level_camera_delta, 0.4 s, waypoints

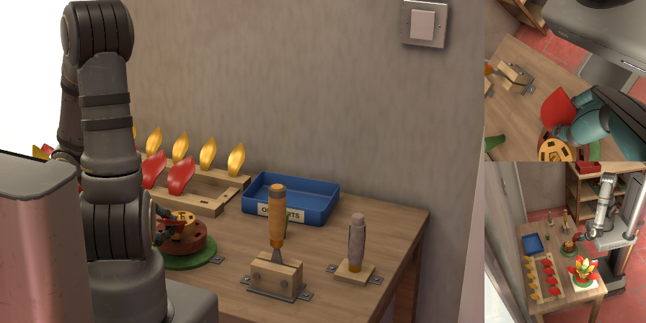R -136 698 1200, 76 39 52, 1 79 -61, 3, tips 13 32 104, 18 48 103, 3 47 101. Base. Camera 1592, -1 43 90, 100 1 0

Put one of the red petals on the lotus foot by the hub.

R500508501500499499497t500508498i501496498m500498499 B500500500
